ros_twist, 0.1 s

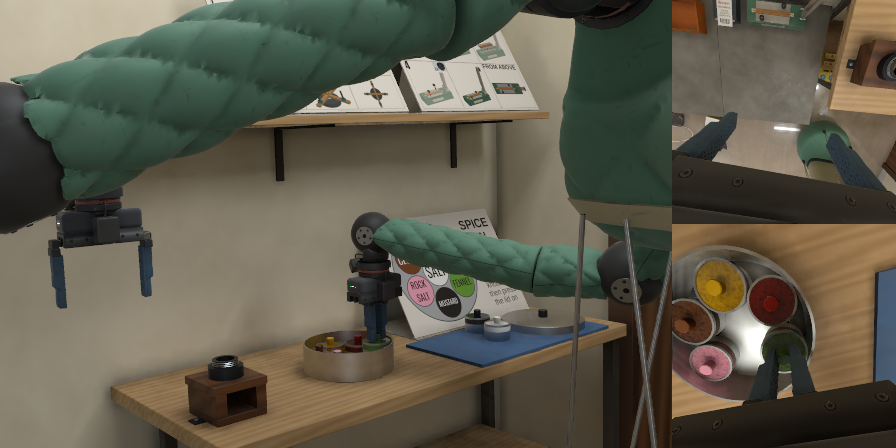R 823 -31 890, 0 0 -100, 13 -99 0, 15. L 630 563 1084, 0 0 -100, 0 -100 0, 110. Base. Camera -499 846 1295, 85 -51 -11, -52 -86 -4

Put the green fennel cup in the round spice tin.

right_twist: {linear: {x: 0.003, y: -0.001, z: -0.031}, angular: {x: 0.00, y: 0.00, z: 0.00}}
right_gripper: {position: 0.000}
left_twist: {linear: {x: 0.000, y: 0.000, z: 0.000}, angular: {x: 0.00, y: 0.00, z: 0.00}}
left_gripper: {position: 0.110}
cmd_vel: {linear: {x: 0.000, y: 0.000}, angular: {z: 0.00}}
